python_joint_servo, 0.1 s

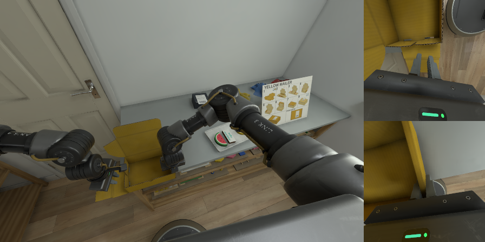R joints 82 0 -118 103 -66 -26 6, 432 -25 851, 21 2 -98, 11 -99 0, 9. L joints 91 36 -118 133 -67 -28 79, 393 234 921, 17 -4 -98, -96 23 -17, 17. Torso joints 817. Base. Head -11 46. Camera 129 -16 1513, 68 -13 -72, -19 -98 0
right.servo_j([1.432, -0.008, -2.059, 1.790, -1.147, -0.447, 0.110])
right.gripper.move(0.009)
left.servo_j([1.581, 0.623, -2.062, 2.322, -1.165, -0.490, 1.383])
left.gripper.move(0.017)
torso.move(0.817)
base.move(0.000, 0.000, 0.000)
head.move(-0.195, 0.807)

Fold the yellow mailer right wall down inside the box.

right.servo_j([1.432, -0.011, -2.059, 1.789, -1.150, -0.445, 0.112])
right.gripper.move(0.004)
left.servo_j([1.503, 0.724, -2.072, 2.405, -1.123, -0.696, 1.112])
left.gripper.move(0.014)
